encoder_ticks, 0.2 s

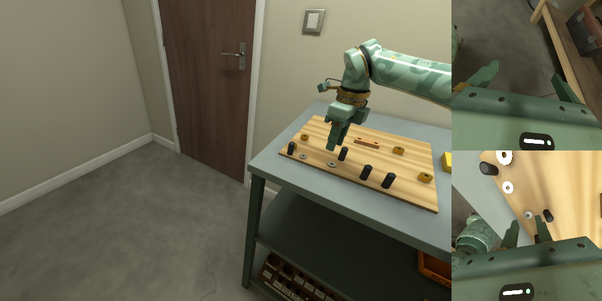R joints 123 51 -104 65 -118 115 -50, 614 -431 931, -1 1 -100, 42 -91 -1, 34. L joints -1 26 -47 36 78 -77 45, -113 357 383, -86 -8 -51, -27 91 31, 110. Torso joints 184. Base. Head -14 34. Camera 225 -22 1234, 80 -20 -56, -25 -97 0
3446,2633,863,2790,707,3355,1477,34,2033,2343,1516,2457,2937,1167,2564,110,184,0,0,2048,1886,2439

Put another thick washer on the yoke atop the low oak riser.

3434,2638,868,2799,707,3339,1491,34,2033,2343,1516,2456,2936,1167,2564,110,184,0,0,2048,1886,2439
